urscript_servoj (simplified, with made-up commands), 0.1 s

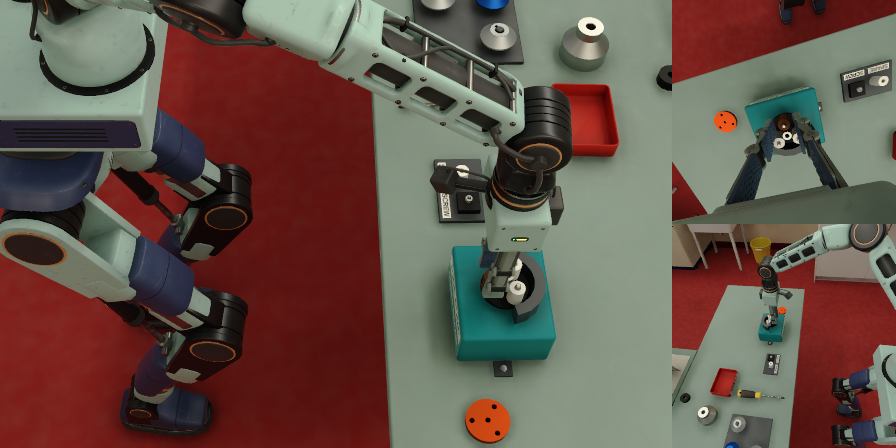R joints 53 53 40 81 -36 60 -6, 538 -275 877, -1 0 -100, -1 100 0, 32. Torso joints 342. Base. Camera 337 -857 1891, 1 54 -84, 100 0 1
servoj([0.9176, 0.9198, 0.6901, 1.4221, -0.6310, 1.0407, -0.1019])
rq_move(197)
set_torso([0.342])
set_base([0.000, 0.000, 0.0000])

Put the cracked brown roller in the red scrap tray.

servoj([0.9164, 0.9228, 0.6866, 1.4261, -0.6331, 1.0321, -0.0997])
rq_move(255)
